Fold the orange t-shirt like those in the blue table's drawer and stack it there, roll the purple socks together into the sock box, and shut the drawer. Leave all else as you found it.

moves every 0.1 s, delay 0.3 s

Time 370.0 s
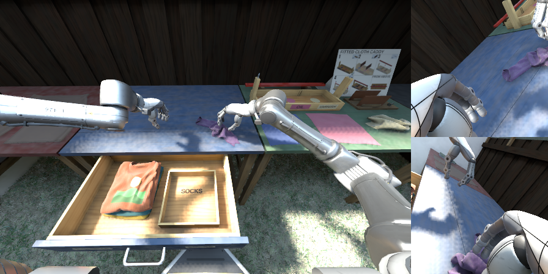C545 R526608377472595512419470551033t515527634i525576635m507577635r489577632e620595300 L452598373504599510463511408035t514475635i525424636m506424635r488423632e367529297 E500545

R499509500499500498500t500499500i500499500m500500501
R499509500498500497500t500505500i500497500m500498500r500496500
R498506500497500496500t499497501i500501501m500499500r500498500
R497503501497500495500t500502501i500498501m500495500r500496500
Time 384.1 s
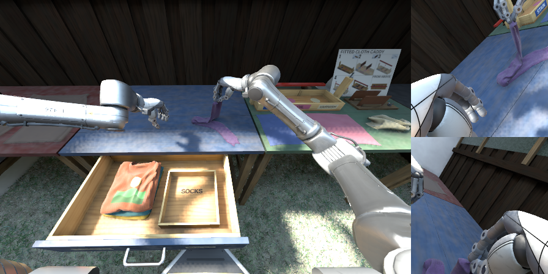C545 R517585399465590524432458560000t518548632i527559636m507559635r489553632e607588315 L452598373504599510464511407035t514475635i525424636m506424635r488423632e368529297 E500545

R503505494500503500500t503527486
R507514485500508500500t503527486
R510521478500511500500t503527486
R511523477500512500500t503527486
R511524477500511500500t503527486
R511524477500509500500t503527486
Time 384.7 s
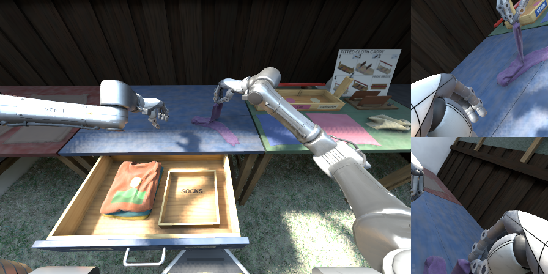C545 R518587397466591525435458564000t518548632i527559636m507559635r489553632e608591312 L452598373504599510463511407035t514475635i525424636m506424635r488423632e368529297 E500545

R511524476501508501500t503527486
R511523476501507501500t503527486
R511522477501506500500t503527486
R511521479501505500500t503527486
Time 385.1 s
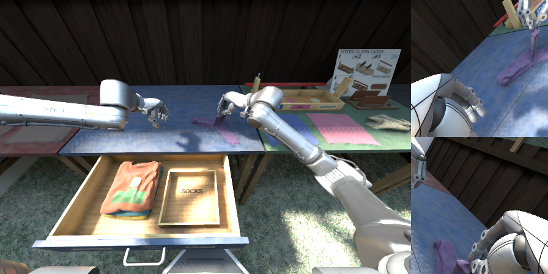C545 R523597388470590531446457573000t518548632i527559636m507559635r489553632e610603302 L452598373504599510463511408035t514475635i525424636m506424635r488423632e368529297 E500545

R510521480501504501500t503527486
R509521481501503501500t503527486
R509519482501503500500t503527486
R509516483t503527486
